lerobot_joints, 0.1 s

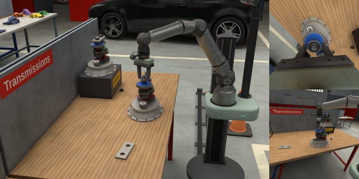R joints 85 26 32 78 -14 80 -22, 285 -487 234, 0 0 -100, -52 -86 0, 54. Torso joints 429. Camera 1920 -252 863, -91 -16 -39, -17 99 -2
{"j1.pos": 84.9, "j2.pos": 26.0, "j3.pos": 31.7, "j4.pos": 78.3, "j5.pos": -13.5, "j6.pos": 79.7, "j7.pos": -22.3, "grip.pos": 49, "t1.pos": 429.1}

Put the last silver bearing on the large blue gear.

{"j1.pos": 84.9, "j2.pos": 26.0, "j3.pos": 31.6, "j4.pos": 78.0, "j5.pos": -13.5, "j6.pos": 79.9, "j7.pos": -22.3, "grip.pos": 55, "t1.pos": 429.1}
